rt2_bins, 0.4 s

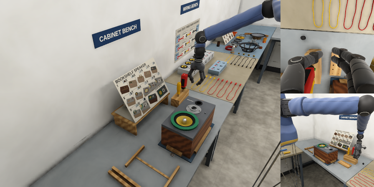R 623 -672 141, 0 1 -100, -98 21 0, 25, tips 0 -25 176, 15 23 178, -15 23 178. Base. Camera 437 629 890, 40 -73 -56, -90 -44 -6

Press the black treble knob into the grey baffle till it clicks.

0 187 92 107 128 128 128 211 128 128 128 128 128 128 128 128 128 128 128 128
